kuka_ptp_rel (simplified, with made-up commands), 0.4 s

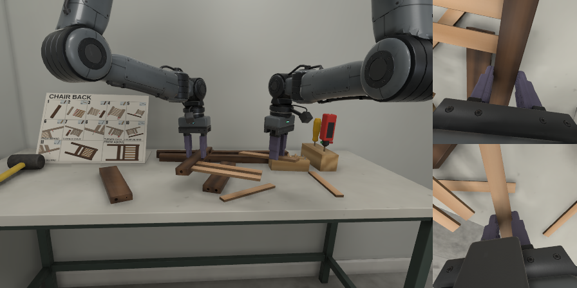R joints -20 11 -23 112 -21 -87 -15, 266 -121 127, 3 0 -100, 87 -48 3, 25. L joints -27 5 -17 111 -1 -83 18, 250 137 106, 0 -7 -100, 0 100 -7, 39. Torso joints 654. Base. Camera -519 -120 349, 94 23 -25, 25 -97 4

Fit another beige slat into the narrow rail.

R: PTP_REL {A1 6.49, A2 -3.55, A3 -7.66, A4 -2.89, A5 -9.63, A6 -8.99, A7 -12.10}
R: GRIP(0.0)
L: GRIP(0.0)
